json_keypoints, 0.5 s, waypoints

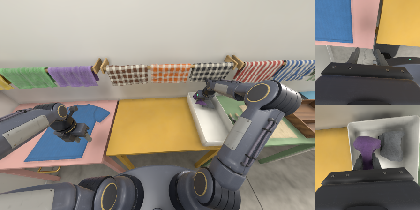R 606 -361 100, 38 1 -92, 1 -100 0, 25. L 290 359 172, -1 1 -100, 0 -100 -1, 48. Base. Head -3 49. Camera 50 -4 691, 66 -3 -75, -5 -100 0
{"right": {"points": [559.9, -362.0, 211.3, 605.8, -339.0, 100.6, 606.1, -383.5, 100.4]}, "left": {"points": [290.6, 358.6, 292.1, 289.8, 325.2, 171.9, 289.8, 393.4, 172.3]}, "base": [0.0, 0.0, 0.000], "head": [-0.052, 0.849]}

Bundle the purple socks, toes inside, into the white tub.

{"right": {"points": [588.3, -365.1, 153.9, 634.7, -344.0, 43.3, 634.9, -385.0, 43.2]}, "left": {"points": [290.6, 358.9, 292.0, 289.7, 325.3, 171.8, 289.7, 393.6, 172.2]}, "base": [-0.1, 0.2, 0.000], "head": [-0.054, 0.849]}
